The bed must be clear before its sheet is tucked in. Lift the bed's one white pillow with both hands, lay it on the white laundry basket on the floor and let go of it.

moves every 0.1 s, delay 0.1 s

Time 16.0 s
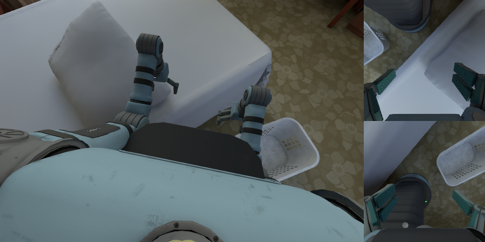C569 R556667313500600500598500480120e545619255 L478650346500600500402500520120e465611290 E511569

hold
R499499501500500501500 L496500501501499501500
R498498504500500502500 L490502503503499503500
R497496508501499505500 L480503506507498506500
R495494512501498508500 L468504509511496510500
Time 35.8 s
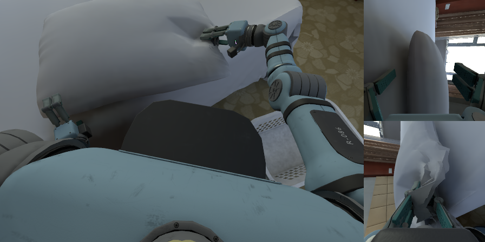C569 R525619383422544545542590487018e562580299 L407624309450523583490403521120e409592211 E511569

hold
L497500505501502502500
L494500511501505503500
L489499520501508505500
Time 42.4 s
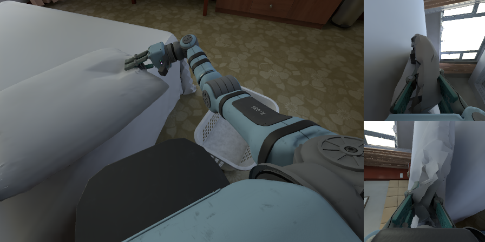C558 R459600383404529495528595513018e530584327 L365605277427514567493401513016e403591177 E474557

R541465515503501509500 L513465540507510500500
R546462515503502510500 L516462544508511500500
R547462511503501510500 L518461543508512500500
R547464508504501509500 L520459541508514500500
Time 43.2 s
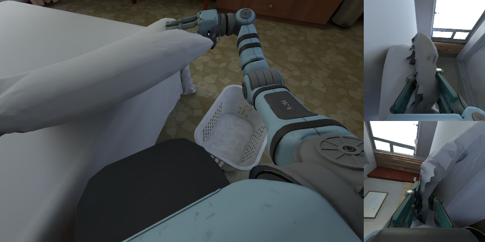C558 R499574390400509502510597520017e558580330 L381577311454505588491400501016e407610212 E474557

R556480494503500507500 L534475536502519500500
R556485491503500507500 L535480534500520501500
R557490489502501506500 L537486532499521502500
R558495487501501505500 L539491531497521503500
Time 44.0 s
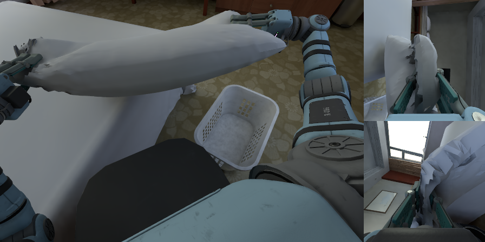C558 R550571379401500510502598520017e589577317 L415569341513515598504401514016e418609249 E474557

R548516479497502499500 L539509520496522504500
R547520477496503498500 L540512519496522504500
R546524475495503497500 L541514517497522503500
R545527473495503495500 L541516515497522503500
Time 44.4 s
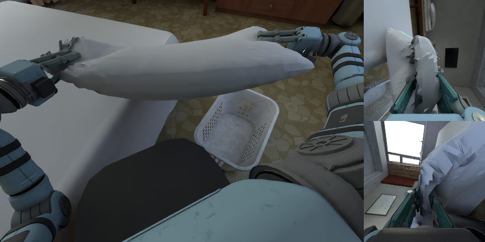C558 R571581370401505516507599512017e600573308 L433575350541522588515403517016e426606260 E474557

R541529472494503494500 L539519513497522502500
R540532471492503492500 L539522512497521501500
R538535470491504490500 L539525510497519499500
R535537469491504489500 L537529508496518498500
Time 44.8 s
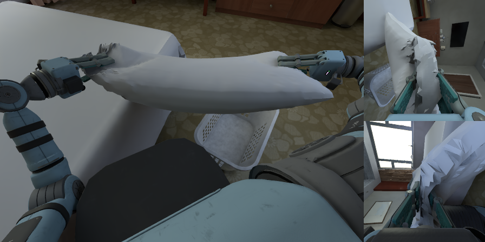C558 R587594360404518522518598500017e606570300 L448583355562526574521404516016e433602267 E474557

R534540466491503487500 L537536506494517498500
R532540467491503486500 L535540503493515498500
R530541468491503485500 L532547500491513497500
R529543468491502484500 L530553497488511496500
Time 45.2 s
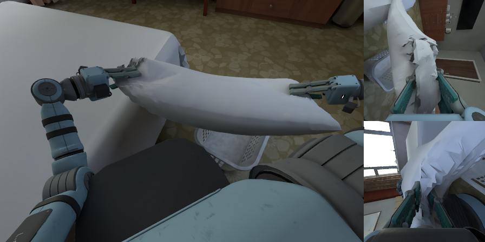C558 R601612346411539524536592485017e610570294 L464601358577530556522405521016e440600271 E474557

R526545472493504485500 L527556494487508496500
R522546478497506486500 L521556492486506498500
R519549485501508487500 L516555489486504499500
R516548493503510489500 L511551488487501500500
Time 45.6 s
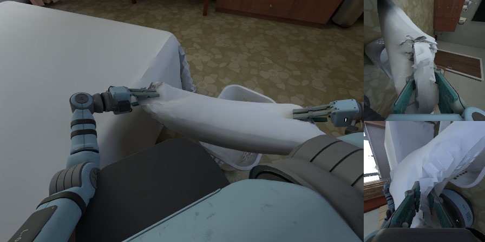C558 R611633336423557529552582476018e611574288 L474626356583537543521410537016e442599273 E474557

R514546499505512490500 L508547488487499501500
R512543503506512490500 L505541489488499502500
R511539504505512491500 L503535489490499503500
R509534504504511492500 L502528490491498503500
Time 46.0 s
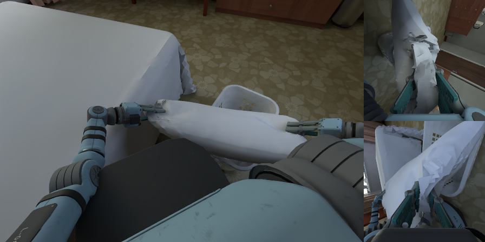C558 R615654337438563546557577471018e609584283 L477646351580547538522419554016e443598274 E474557

R507524503503508494500 L501519492493499502500
R505515502502506496500 L501511494496500501500
R503506501501504497500 L500504497
R502501500 L499500498
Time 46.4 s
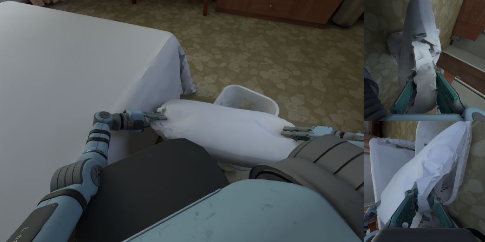C558 R616660338445565551559575468018e608587281 L478651350578551537523422558016e443597274 E474557

hold
R501499500501500499500
hold
hold
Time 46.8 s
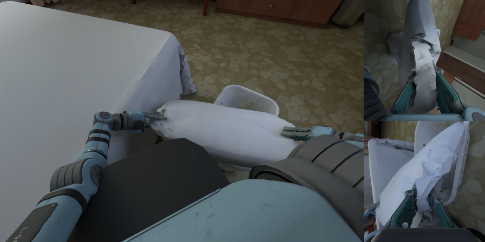C558 R616660337445566551559574468018e608587280 L478651350578551537523422558016e443597274 E474557

hold
R501500501 L500499498
R501505501e497509504 L500503498e498502502
R501513500e497516503 L500511498e497509503
R501519500e497522504 L499518499e496511505
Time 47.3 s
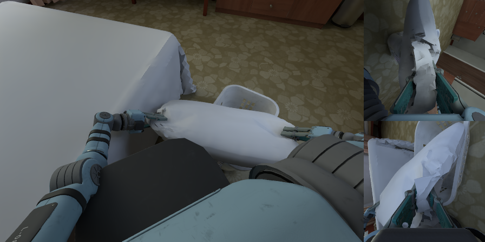C558 R616661338445566551559574469018e607588281 L478652350578551537523422558016e443597275 E474557

R501520501e497523504 L499518499e496512505
R501516501e501517499 L500515499e499517501
R502508500e505507495 L500507497e500517498
Re503503498 Le494505500
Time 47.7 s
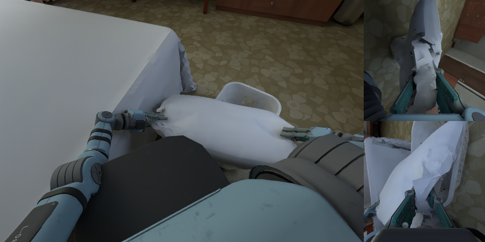C557 R616661338445566552559574469018e606588282 L477652353573555540526423558016e444599275 E474557

hold
hold
hold
hold
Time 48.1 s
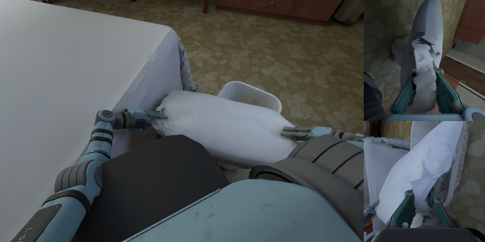C557 R616661338445566552559574469018e607587281 L477651352574555539526423558016e445598274 E474557

L499499491
L499499491498504492500
hold
hold
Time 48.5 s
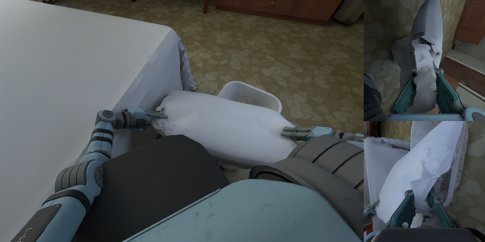C557 R616661338445566552559574469018e607587282 L477651353573555541526423558016e445598275 E474557

hold
hold
hold
R500500506501503499500 L500495486497508491540
R501501512501506499500 L501491486497510492540
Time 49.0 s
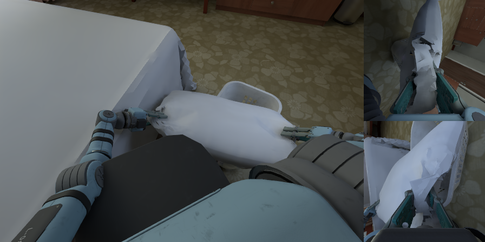C557 R616661339446565553559574468018e607587281 L477651353573555541526423558027e445598275 E474557

R503503520501509500500 L502486486498513493540
R505503526501513500500 L503482487499514495540
R506504529502515500500 L503481490499512498540
R508503528502515500500 L503483491498509499540
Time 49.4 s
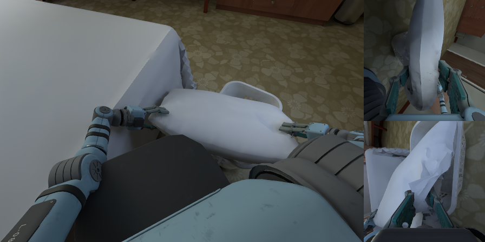C558 R618662348454565561552575459018e605589283 L479645349580553528533423555093e443593278 E474557

R510502525502515499500 L501487493498507499527
R511500523502514499500 L500491495498505499500
R513499521502514499500 L499492496498503499500
R516500517501515499500 L499491497498502499500
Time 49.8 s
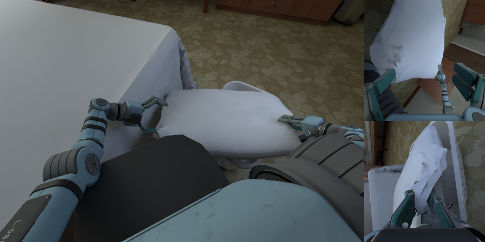C558 R622662357466564569545576452018e604591286 L479642347582554521536424554120e442590279 E474557

R520500513500515498500 L499487497498502498500
R525500508500515497500 L500483497498502496500
R529501503499515496500 L500481497498503496500
R531501499498514495500 L499479497498503496500
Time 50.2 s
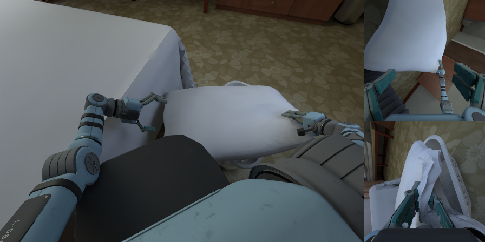C558 R632662362483565574535574443018e604590287 L479634346584551517535424556120e441590280 E474557

R531501494497513495500 L498477497498503495500
R530502489496512496500 L498477495498504495500
R528502486495510496500 L498478494498504496500
R526501486496509495500 L498479495498504496500
